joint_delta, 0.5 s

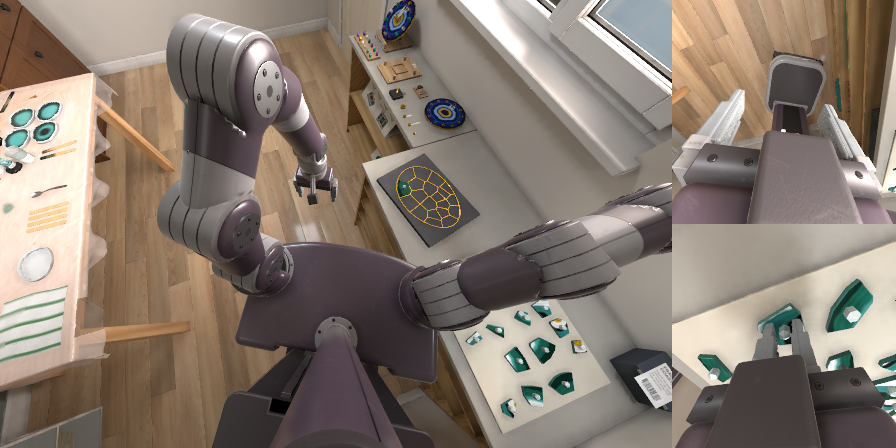R joints 60 46 28 103 -2 4 -78, 223 -470 793, -1 1 -100, 34 -94 -1, 21. L joints -13 7 30 122 0 21 13, 327 126 965, 0 0 -100, 0 -100 0, 94. Torso joints 743. Base. Camera -3 8 1592, 36 6 -93, 17 -99 0

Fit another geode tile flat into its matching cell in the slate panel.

R500469495522502515498479 L501500500500500500499500 B500500500
